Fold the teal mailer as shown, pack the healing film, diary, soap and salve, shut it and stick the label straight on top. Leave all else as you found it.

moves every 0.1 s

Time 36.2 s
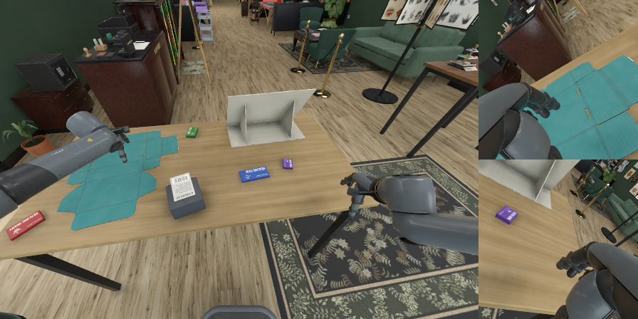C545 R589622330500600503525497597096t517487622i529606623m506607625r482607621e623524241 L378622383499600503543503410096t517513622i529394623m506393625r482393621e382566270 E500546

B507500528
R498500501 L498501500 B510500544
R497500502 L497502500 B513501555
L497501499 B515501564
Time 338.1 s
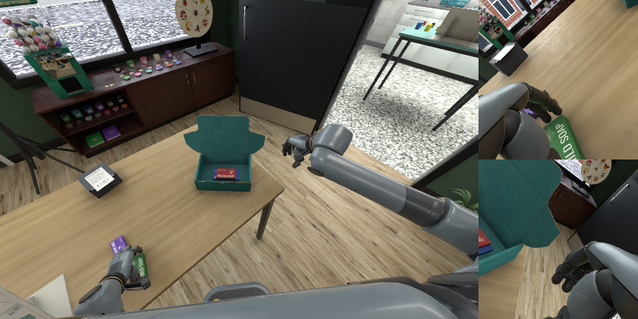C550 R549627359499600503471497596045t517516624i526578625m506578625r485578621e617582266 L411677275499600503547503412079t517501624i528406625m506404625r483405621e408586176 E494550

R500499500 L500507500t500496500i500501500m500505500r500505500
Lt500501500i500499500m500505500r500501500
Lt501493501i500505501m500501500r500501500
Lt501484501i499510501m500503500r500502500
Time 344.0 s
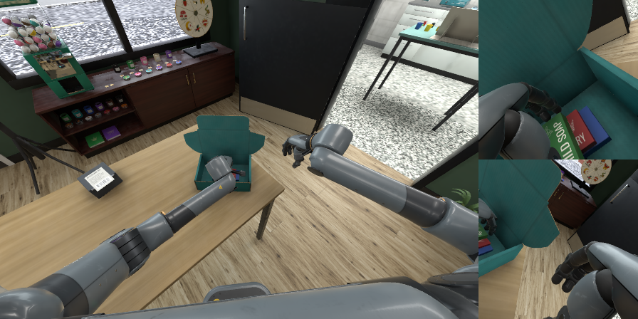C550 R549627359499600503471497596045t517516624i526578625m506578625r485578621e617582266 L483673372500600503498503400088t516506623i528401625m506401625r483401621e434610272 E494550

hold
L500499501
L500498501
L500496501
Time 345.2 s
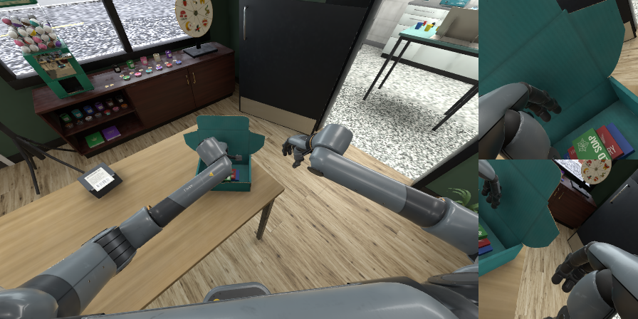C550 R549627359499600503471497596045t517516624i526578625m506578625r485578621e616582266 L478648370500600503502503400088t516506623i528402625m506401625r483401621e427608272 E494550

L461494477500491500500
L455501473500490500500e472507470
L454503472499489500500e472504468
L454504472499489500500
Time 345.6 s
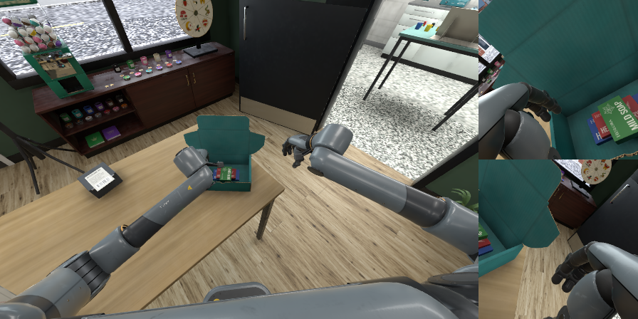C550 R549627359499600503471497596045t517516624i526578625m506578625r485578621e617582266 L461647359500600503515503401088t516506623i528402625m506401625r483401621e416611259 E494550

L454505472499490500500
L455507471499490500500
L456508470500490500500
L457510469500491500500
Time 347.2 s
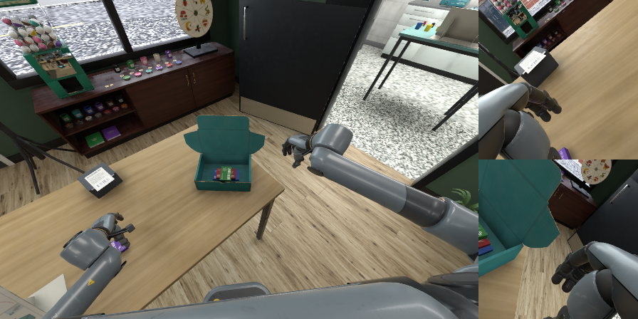C550 R549627359499600503471497596045t517516624i526578625m506578625r485578621e617582266 L392662299499600503564503423088t516506623i528402625m506401625r483401621e400594192 E494550

L482505479499496500500
L491503489499497501500
L497501497500499501500
hold
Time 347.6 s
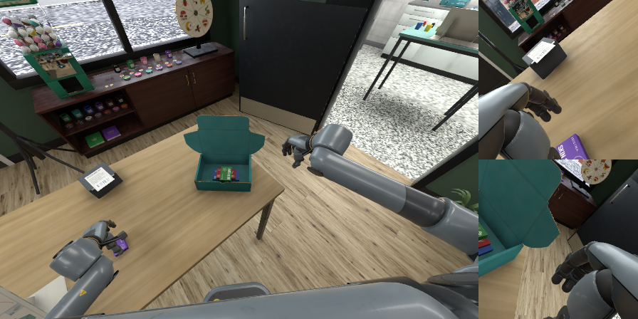C550 R549627359499600503471497596045t517516624i526578625m506578625r485578621e617582266 L388664293498600502567503426088t516506623i528402625m506401625r483401621e401592187 E494550

hold
L500505500t501497500i500504500m500503500r500504500
L499510500t501495500i499506500m500505500r501506500
L498516500t500495500i499506500m500505500r501506500
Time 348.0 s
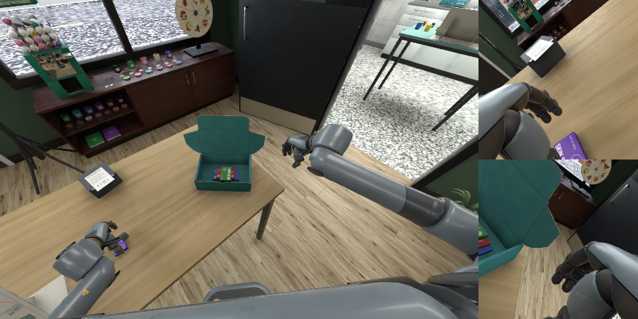C550 R549627359499600503471497596045t517516624i526578625m506578625r485578621e617582266 L387667294498600502567503426080t517502624i528407625m506405625r483406621e401593188 E494550

L497521500t500495500i499506500m500505500r501506500
L497523499t500495500i499506500m500505500r501506500
L498522499t500495500i499506500m500505500r501506500
L498518499t500495500i499506500m500505500r501506500
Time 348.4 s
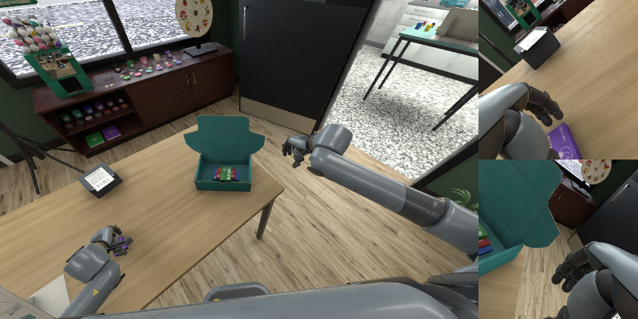C550 R549627359499600503471497596045t517516624i526578625m506578625r485578621e617582266 L386676293498600502567503426068t517497624i527413625m506410625r484412621e404597190 E494550

L498512500t500495500i499505500m500505500r501506500
L499506500t500495500i500505500m500505500r500505500
Lt500495500i500505500m500505500r500505500e497499501
Lt500495500i500505500m500505500r500505500
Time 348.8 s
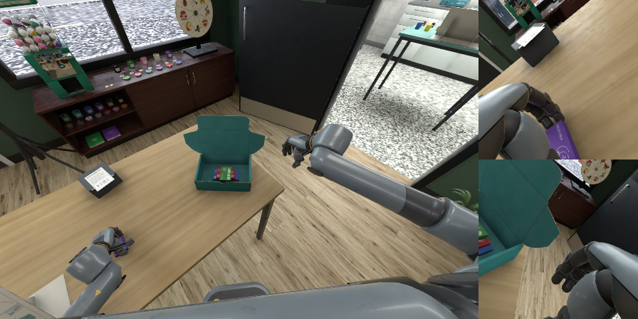C550 R549627359499600503471497596045t517516624i526578625m506578625r485578621e616582266 L385679293498600502567503426058t517493624i527420625m506416625r484419621e404598191 E494550

Lt500499500i500501500m500505500r500505500
Li500499500m500505500r500499500
Lm500505500
Lt500496500i500502500m500501500r500501500
Lt500487500i500506500m500502500r500501500
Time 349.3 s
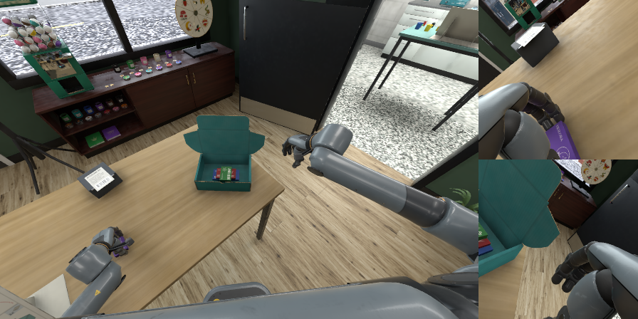C550 R549627359499600503471497596045t517516624i526578625m506578625r485578621e617582266 L385679293498600502567503426055t517493623i526421625m506421625r484421621e404597191 E494550

Lt501480499i499510499m500504499r500502500
L500501500t501478498i499510499m500506499r500503500
Lt501478497i499512498m500507498
hold
Lm500507498
Lr500503500
L499500500
L499493500
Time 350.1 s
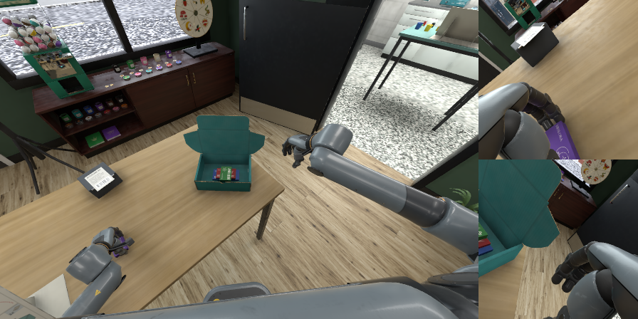C550 R549627359499600503471497596045t517516624i526578625m506578625r485578621e617582266 L385679293498600502567502426053t517491623i526422625m506422624r485421621e404597191 E494550

L500485501
L504477505500501500500
L510473511500502500500
L518475521500504500500
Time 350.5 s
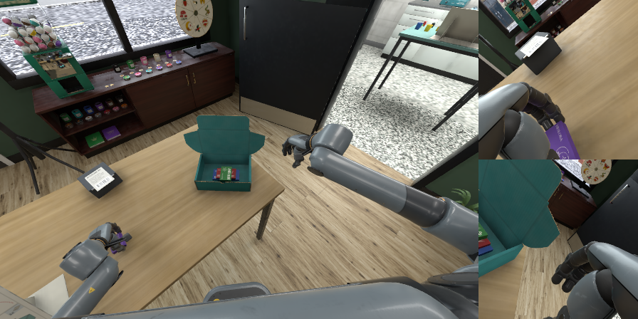C550 R549627359499600503471497596045t517516624i526578625m506578625r485578621e617582266 L388670295498600502566503425053t517491623i526422625m506422624r485421621e402595190 E494550

L526480531500507500500e490506523
L531483537500508500500e490511531
L534485540500508500500e493514535
L535486540500508500500
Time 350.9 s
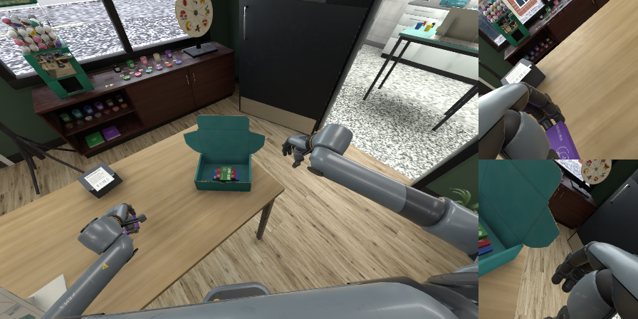C550 R549627359499600503471497596045t517516624i526578625m506578625r485578621e617582266 L400662311498600502557503418053t517491623i526422625m506422624r485421621e398599202 E494550

L536485539500509500500
L538486536500509500500
L540486534500509500500
L541487533500509500500
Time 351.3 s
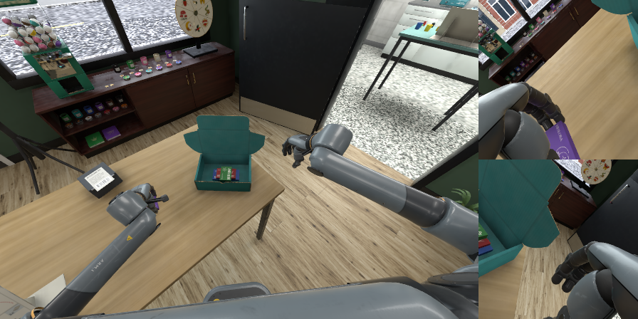C550 R549627359499600503471497596045t517516624i526578625m506578625r485578621e617582266 L414657326498600502548503412053t517491623i526422625m506422624r485421621e399606219 E494550

L542487532500509500500e508509539
L543487531501509500500e509507540
L543488531501509500500t502478498
L544489530500509499500
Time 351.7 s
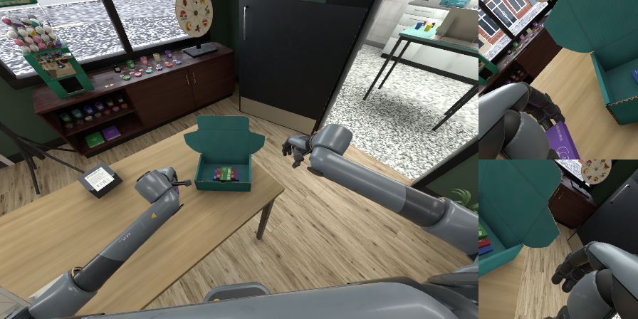C550 R549627359499600503471497596045t517516624i526578625m506578625r485578621e617582266 L435651342498600503534503406053t517491623i526422625m506422624r485421621e403610237 E494550

L544489530500509499500
L544493530500509500500
L546496529500510500500
L547498528501511500500e521497536
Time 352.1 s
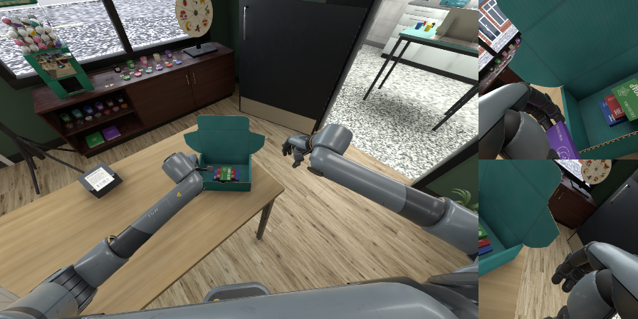C550 R549627359499600503471497596045t517516624i526578625m506578625r485578621e617582266 L455648355499600502520502402053t517491623i526422625m506422624r485421621e413611254 E494550

L546499528501510500500e522495535
L546500528501510500500e525493534
L545501527501510500500
L538508522500509499500
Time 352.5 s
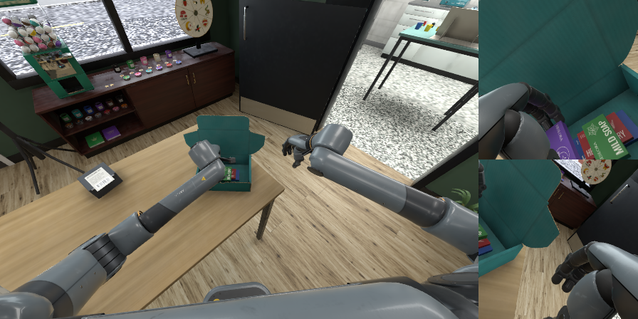C550 R549627359499600503471497596045t517516624i526578625m506578625r485578621e617582266 L475649368499600502505502400053t517491623i526422625m506422624r485421621e423608270 E494550

L529516517500507499500
L517526510501504499500
L507532504
L501533499
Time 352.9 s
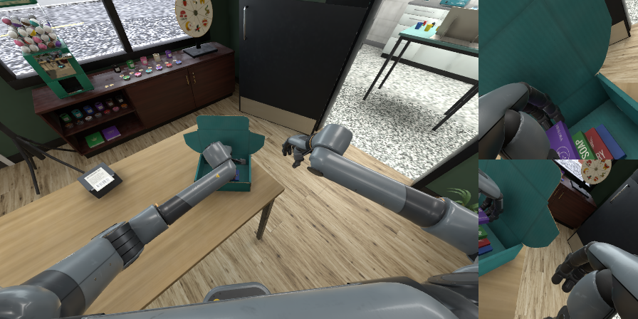C550 R549627359499600503471497596045t517516624i526578625m506578625r485578621e616582266 L483659373500600502498502400053t517491623i526422625m506422624r485421621e431608274 E494550

L499527499
L499519499
L500512499
L500506500
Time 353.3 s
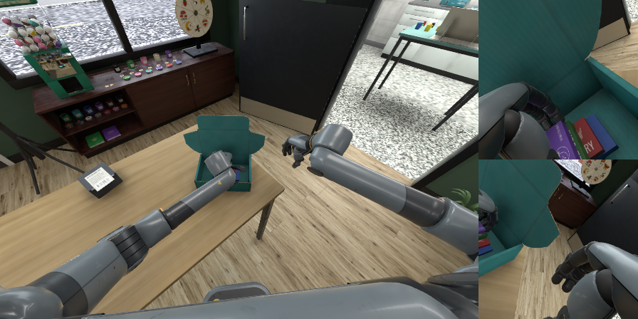C550 R549627359499600503471497596045t517516624i526578625m506578625r485578621e617582266 L483668373500600503498503400053t517491623i526422625m506422624r485421621e433609273 E494550

hold
hold
hold
R493495504501501500500t500502500i500499500m500499500r500497500 Lt501489500i500505500m500503500r500502500
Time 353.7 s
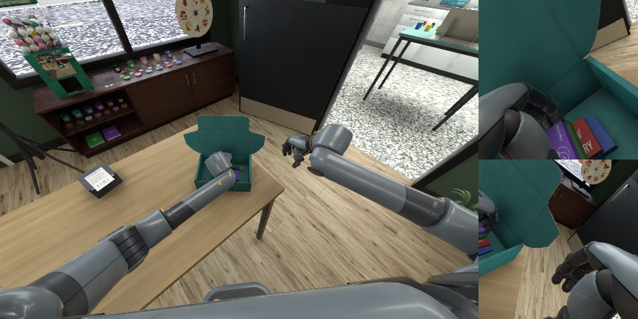C550 R549627359499600503471497596045t517516624i526578625m506578625r485578621e617582266 L483668373500600503498503400053t517491623i526422625m506422624r485421621e434609273 E494550

R484489508502503500500t500508499i500496500m500498500 Lt499500500i500501500m500501500r500501500
R474483513503505500500t500502500i500499500m500499500 Lt500501500i500499500m500499500r500499500
R467478517504506500500t501508499i500495500m500497500 L499499500t500501500i500498500m500498500r500498500
R463475520505506500500t500497500i500499500m500499500 Lt500501500i500498500m500497500r500497500
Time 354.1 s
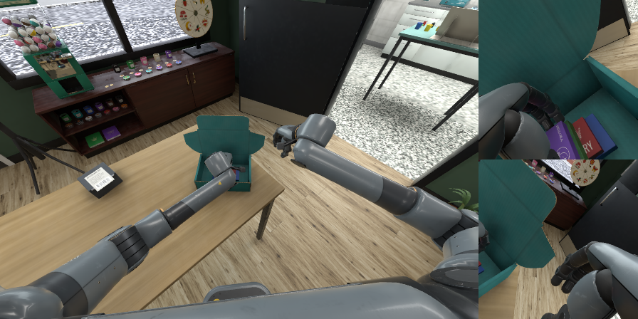C550 R537619365499600508478492597035t517523623i526574625m506575625r485575621e610587275 L483668373500600503498503400057t517494624i527420625m506420625r484420621e433609273 E494550

R461474521505507500500t500497500 Lt500502500i500497500m500497500r500497500
R461473520505507501500i500502500 L500496499t500506500i501490500m500491500r499490500
R462473519505507501500i500501500 L500491499t500506500i501489500m500490500r499489500
R461472519505507501500 L500482500t500503500m500492500
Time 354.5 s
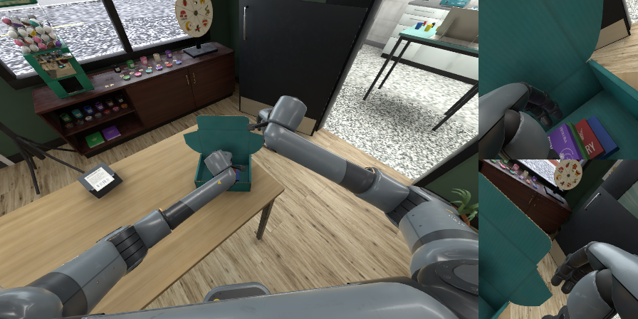C550 R522609373499599514488486598039t517519623i526575625m506575625r485575621e595590290 L483666373500600503498503400071t517499624i527411625m506412625r484411621e433609273 E494550

R461473519505507500500e464493533 L499473500e491495504
R462474520505507500500 L495466499t500499500e487494505
R465476521504507501500 L490464497499501501500
R472485524500505501500 L478471495497501501500
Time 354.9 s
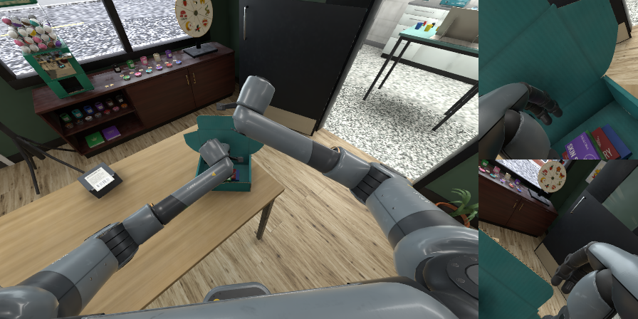C550 R504597383500598520500480598040t517519623i526575625m506575625r485575621e579586303 L480651372500600502497502400074t517499624i528408625m506408625r483408621e428607274 E494550

R481496527497504500500 L465481493495501500500
R491504525496502500500 L455491491495501500500
R497508520496501501500 L450498491495502500500
R500506511497500501500 L454504491495502500500
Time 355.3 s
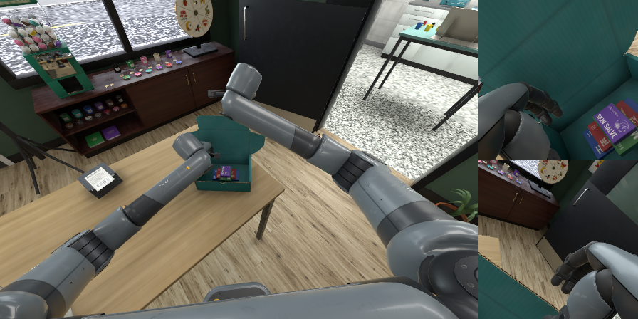C550 R500598392500599514503486599040t517519623i526575625m506575625r485575621e568582309 L463648368500600496496496400074t517499624i528408625m506408625r483408621e416606269 E494550

R502502504 L462508492495501501500
L476514494
L488521497
L496525500499500500500
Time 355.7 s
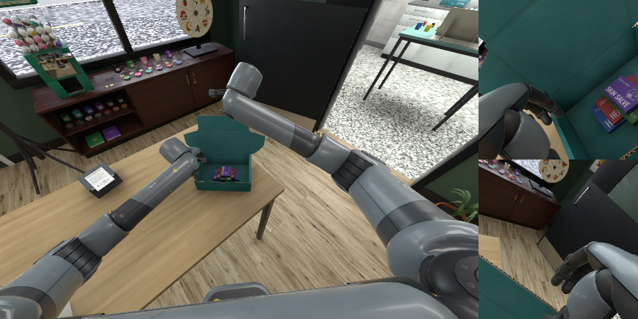C550 R500599393500599513502487599040t517519623i526575625m506575625r485575621e568582309 L451655366500600492495492400074t517499624i528408625m506408625r483408621e411605265 E494550

L499525500
L500520500
L500517498
L499516497
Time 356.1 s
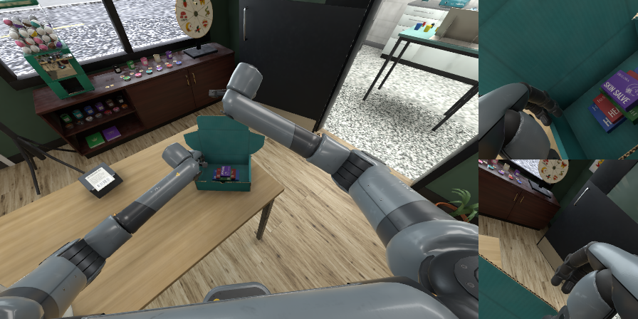C550 R500598394500599513502487599040t517519623i526575625m506575625r485575621e568582310 L451659368499600495494495400073t517499624i528408625m506410623r483408621e412607265 E494550

L499515497497500500500m500496502
Lm500496503
R499502503
Lm500494504
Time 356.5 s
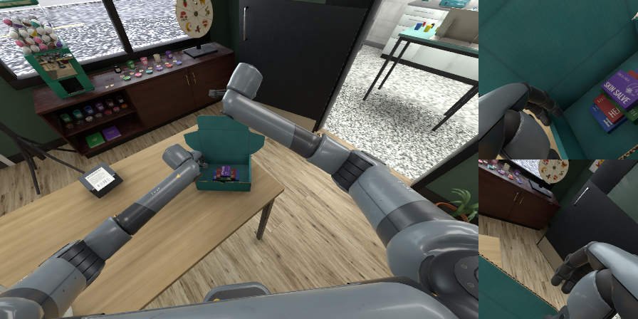C550 R500599393500599513502487599040t517519623i526575625m506575625r485575621e568582310 L451659367499600496494496400072t517499624i528408625m506411622r483408621e412607264 E494550

hold
R499502504 Lm500493504
R498503506 L498515498
Lm500492503
